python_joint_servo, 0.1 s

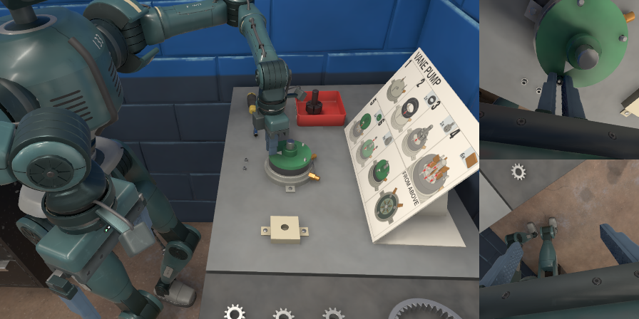R joints -26 128 31 116 -59 76 -139, 385 -287 245, 0 0 -100, 0 -100 0, 110. L joints 93 49 -104 108 88 -78 -83, 438 211 78, 0 -1 -100, 62 -78 1, 9. Torso joints 429. Base. Camera 639 -440 636, -31 69 -66, 93 37 -6
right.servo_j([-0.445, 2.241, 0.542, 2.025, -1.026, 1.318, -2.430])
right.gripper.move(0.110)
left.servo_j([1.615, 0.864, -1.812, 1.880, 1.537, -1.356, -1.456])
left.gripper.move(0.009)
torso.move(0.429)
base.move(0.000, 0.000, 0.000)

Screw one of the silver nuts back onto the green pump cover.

right.servo_j([-0.440, 2.245, 0.538, 2.024, -1.021, 1.318, -2.433])
left.servo_j([1.632, 0.864, -1.830, 1.884, 1.543, -1.343, -1.951])
left.gripper.move(0.000)
torso.move(0.428)
